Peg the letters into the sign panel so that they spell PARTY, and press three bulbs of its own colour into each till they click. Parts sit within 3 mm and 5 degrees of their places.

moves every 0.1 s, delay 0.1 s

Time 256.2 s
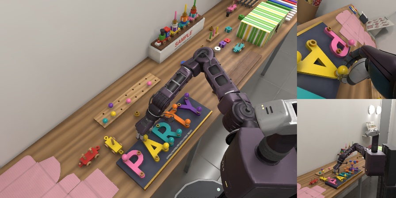C553 R500730373496600501427498432023t513519605i520554605m506554606r492536547l482535542e564665431

R499475500t500488500i500516500m499518499r500499503l500499504
R488468509500502500500m499512499r500498506
R476471520500505499500t500498500l501499505
R463481532499508499500r500500503
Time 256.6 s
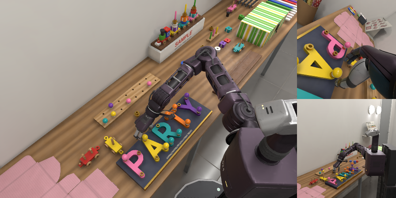C553 R498723374496600501427498432052t512506605i520571605m506572605r492535551l482534546e566664432

R457492538499509499500t500501500r500500502l500500503e484493495
R453499542499510499500r500500502e478492493
R452499543500510499500l500500501
R452499543500511499500
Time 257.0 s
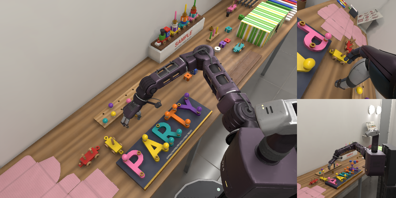C553 R483719388498600500420498440053t512506605i520572605m505572605r492534555l482533550e560661430

R453501542500511499500
R455507540500510499500
R459514536501509499500
R472521525501506500500
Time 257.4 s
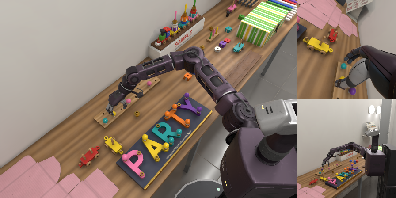C553 R465719404500600499412499452053t512507605i520572605m505572605r492534555l482533550e549661425

R485524513
R496518505501502501500
hold
hold
